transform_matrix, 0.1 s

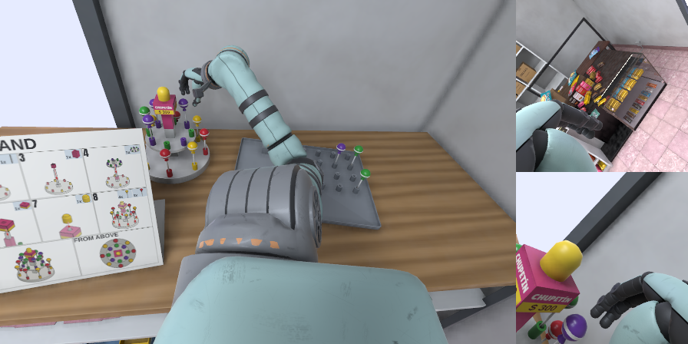R 262 -724 204, 29 -19 -94, 70 -62 35, 33, tips 13 16 104, 20 62 105, 5 62 105. L 416 292 456, 0 0 -100, -100 0 0, 81, tips 13 10 103, 18 -89 104, 3 -90 105. Base. Head -85 44. Camera 44 -83 563, 0 -72 -69, -99 -9 9
right matrix: 0.649 0.703 0.291 0.262 0.760 -0.620 -0.195 -0.724 0.044 0.348 -0.937 0.204; gripper: 0.033; thumb: 0.013 0.016 0.104; index: 0.020 0.062 0.105; middle: 0.005 0.062 0.105
left matrix: 0.001 -1.000 0.005 0.416 -1.000 -0.001 0.001 0.292 -0.001 -0.005 -1.000 0.456; gripper: 0.081; thumb: 0.013 0.010 0.103; index: 0.018 -0.089 0.104; middle: 0.003 -0.090 0.105
base: 0.000 0.000 0.000
head: -1.480 0.760

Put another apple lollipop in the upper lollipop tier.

right matrix: 0.672 0.684 0.284 0.217 0.739 -0.642 -0.201 -0.723 0.045 0.346 -0.937 0.202; gripper: 0.034; middle: 0.005 0.063 0.105
left matrix: 0.001 -1.000 0.006 0.416 -1.000 -0.001 0.001 0.292 -0.001 -0.006 -1.000 0.456
